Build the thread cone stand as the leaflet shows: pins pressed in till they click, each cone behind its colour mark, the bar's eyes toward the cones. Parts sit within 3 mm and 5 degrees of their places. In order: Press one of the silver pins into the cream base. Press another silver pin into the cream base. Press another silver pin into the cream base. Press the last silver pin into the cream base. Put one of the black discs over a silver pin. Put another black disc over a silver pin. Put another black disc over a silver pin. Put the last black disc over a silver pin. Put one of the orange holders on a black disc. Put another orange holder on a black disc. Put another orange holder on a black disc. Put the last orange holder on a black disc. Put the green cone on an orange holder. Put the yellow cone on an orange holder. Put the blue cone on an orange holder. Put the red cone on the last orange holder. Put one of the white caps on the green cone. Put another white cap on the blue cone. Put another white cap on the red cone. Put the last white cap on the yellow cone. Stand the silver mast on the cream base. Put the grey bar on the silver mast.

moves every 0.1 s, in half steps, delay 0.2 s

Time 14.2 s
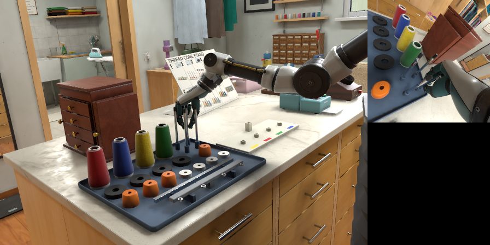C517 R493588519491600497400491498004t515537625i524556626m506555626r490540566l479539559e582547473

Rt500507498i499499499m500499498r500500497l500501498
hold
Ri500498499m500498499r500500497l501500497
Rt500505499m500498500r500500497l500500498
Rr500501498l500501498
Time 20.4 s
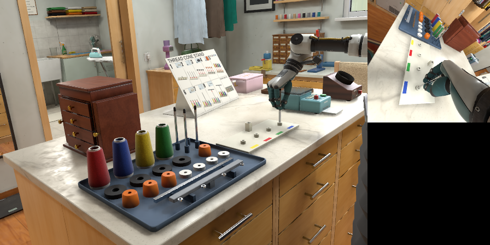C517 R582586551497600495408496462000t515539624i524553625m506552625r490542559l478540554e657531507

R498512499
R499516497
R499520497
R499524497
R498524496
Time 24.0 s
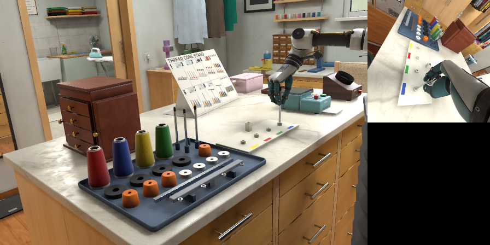C517 R582581551496600494408494462011t515534624i524560625m506560625r490541562l479540557e659527508

R474462524501498503500r500500502l500499502
R462468522501498503500
R439478508502500504500
R416486493505506503500
R399496478505510503500
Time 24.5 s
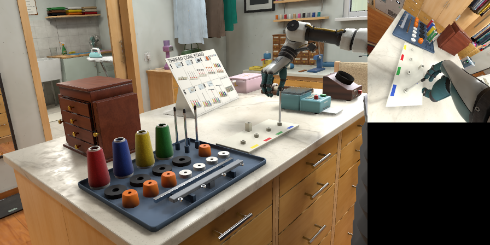C517 R577574556494600495408492460025t515527624i524567625m506567625r490541566l478539559e651529509

R391502468505514503500
R390508463506514501500
R390510463506516501500
R391510461505516503500
R390512458503516502500
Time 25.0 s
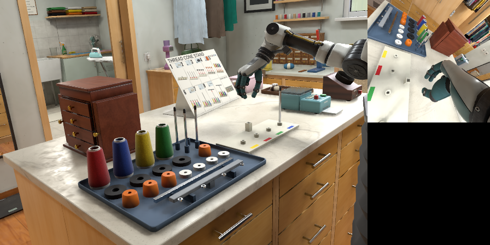C517 R549573550491600500405492469025t515527624i524567625m506567625r490541566l478539560e631541504

R391512457503516502500
R393512458502516501500
R394512456499516502500
R397514451496518500500
R406516438491518499500
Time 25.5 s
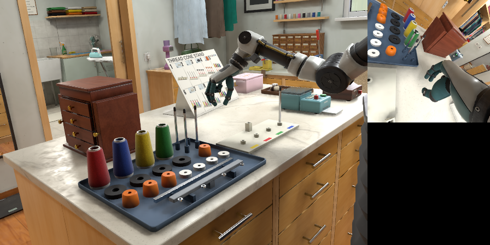C517 R521576540490600503402491483025t515527624i524567625m506567625r490541566l478539560e606549492

R422518424491516499500
R449522410493512500500
R473524400496506500500
R490520415
R498514436500502500500
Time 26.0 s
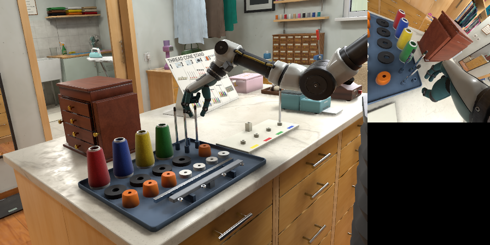C517 R501580522491600497400491497025t515527624i524567625m506567625r490541566l478539560e589550477

R501510466
R502506485
hold
hold
hold
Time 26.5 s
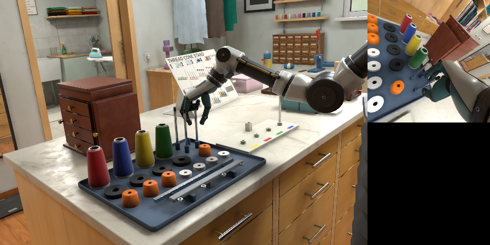C517 R500583511491600497400491498025t515527624i524567625m506567625r490541566l478539560e589557468

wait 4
R502500497
hold
hold
hold
R501514498
R504526498500498500500
R504528498
R501520498
hold
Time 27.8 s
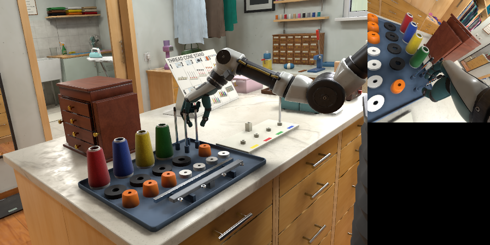C517 R501585511491600496400491497025t515527624i524567625m506567625r490541566l478539560e590557468

hold
hold
R502502497t500504500i500496500m500495500
R502504497
Rt500504500i500495500m500495500
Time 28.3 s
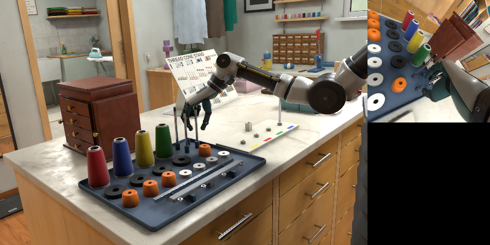C517 R501588511491600496400491497025t515527624i524567625m506567625r490541566l478539560e590557468

Rt500504500i500495500m500495500
Ri500495500m500495500
Rt500503500i500495500m500495500
Rt500504500i500495500m500495500
Ri500495500m500495500
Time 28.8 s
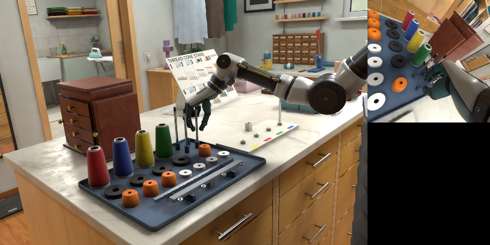C517 R501588511491600496400491497011t515533624i524559625m506558626r490541566l478539560e591558467

Rt500504500i500495500m500495500
Rt500504500i500495500m500496500
Rt499504500
Rt500502499i499498499m500498499
Rt500505498i499498498m500497498r500500497l501500498
